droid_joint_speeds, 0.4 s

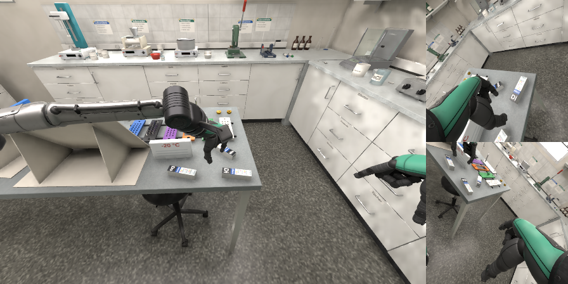R joints -19 46 50 134 79 -92 -13, 331 -377 1023, 0 1 -100, 90 43 0, 72, tips 15 -12 123, 15 105 124, 6 44 74, -10 40 67, -21 39 60. L joints 100 42 -95 117 67 -59 46, 458 13 1005, -1 0 -100, -81 59 1, 29, tips 15 -16 124, 15 -77 125, 6 -44 74, -10 -40 66, -21 -39 59. Torso joints 280. Base. Head 3 36. Camera 126 4 1343, 75 4 -66, 5 -100 0

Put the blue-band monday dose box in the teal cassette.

[0.00, 0.00, 0.00, 0.00, 0.00, 0.00, 0.00, 0.25, 0.000, 0.000, 0.000, 0.000, 0.000, 0.000, 0.000, 0.000, 0.000, 0.000, 0.000, 0.000, 0.000, 0.000, 0.000, -0.16, -0.33, 0.00, -0.67, 0.07, 0.19, -0.37, 0.86, -0.002, -0.017, 0.000, -0.002, 0.008, 0.000, 0.000, -0.001, 0.002, 0.000, 0.000, 0.002, 0.000, 0.000, 0.000, 0.000, 0.000, 0.000, 0.000, 0.00, 0.00]
